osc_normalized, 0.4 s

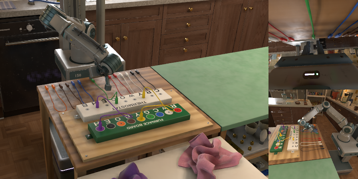R 430 -57 39, -79 -7 -61, 9 -100 0, 22. Base. Camera 1795 -504 770, -79 38 -49, 41 91 5

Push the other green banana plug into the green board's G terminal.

[-0.034, -0.015, -0.139, -0.007, 0.069, 0.000, 0.60, 0.000, 0.000, 0.000]
